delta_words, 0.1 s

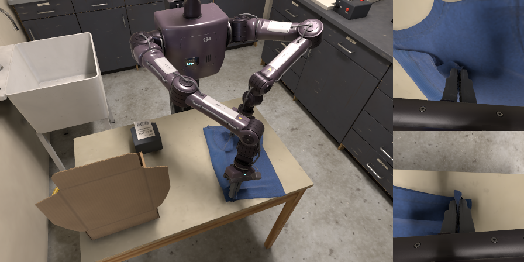R 143 930 512, -21 89 -41, -85 -37 -38, 3. L 171 922 821, -31 94 -11, 90 25 -35, 3. Base. Camera 1759, 0 74 67, 100 0 0

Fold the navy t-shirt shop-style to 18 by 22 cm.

R down 1 cw 1 open 2 L left 1 down 3 tipaway 0 close 2
